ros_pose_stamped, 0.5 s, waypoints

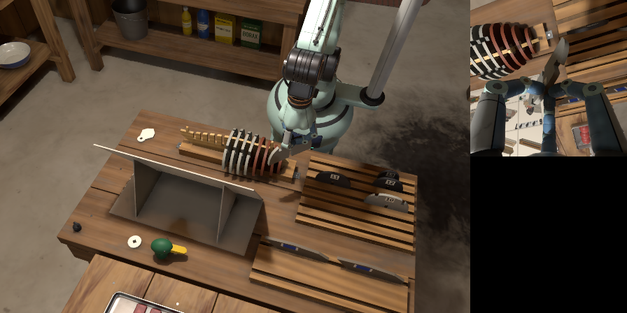R 344 -11 1074, 1 4 -100, 73 69 3, 5, tips 0 -15 132, 6 5 132, -7 5 131. Base. Camera 1077 29 1882, -61 -17 -77, -29 96 2
pose: {position: {x: 0.3440, y: -0.0107, z: 1.0737}, orientation: {x: -0.395, y: -0.918, z: -0.018, w: 0.003}}
gripper: {position: 0.0046}
thumb: {thumb_x: 0.0000, thumb_y: -0.0147, thumb_z: 0.1321}
index: {index_x: 0.0060, index_y: 0.0050, index_z: 0.1325}
middle: {middle_x: -0.0065, middle_y: 0.0053, middle_z: 0.1311}
base: {forward: 0.0000, left: 0.0000, turn_left: 0.000}

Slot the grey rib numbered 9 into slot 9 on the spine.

pose: {position: {x: 0.3073, y: -0.1487, z: 1.0718}, orientation: {x: -0.117, y: -0.993, z: -0.019, w: 0.001}}
gripper: {position: 0.0000}
thumb: {thumb_x: 0.0000, thumb_y: -0.0067, thumb_z: 0.1271}
index: {index_x: -0.0020, index_y: -0.0030, index_z: 0.1245}
middle: {middle_x: 0.0013, middle_y: -0.0007, middle_z: 0.1242}
